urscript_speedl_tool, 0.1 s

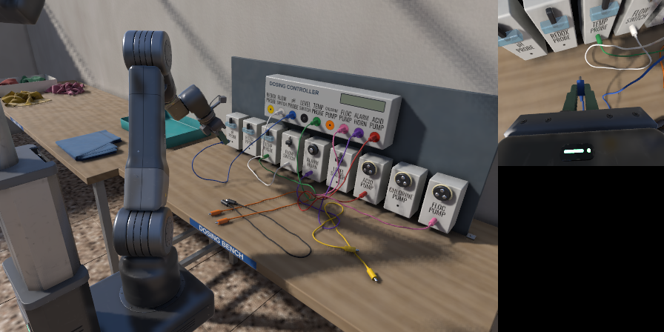R -92 474 1236, 45 83 33, 58 1 -81, 13. Base. Camera 615, 1 43 90, 100 -1 0

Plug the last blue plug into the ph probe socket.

speedl(in_tool([0.048, -0.237, 0.144, 0.15, 0.05, -0.24]), a=5)
rq_move(255)
set_base([0.000, 0.000, 0.00])
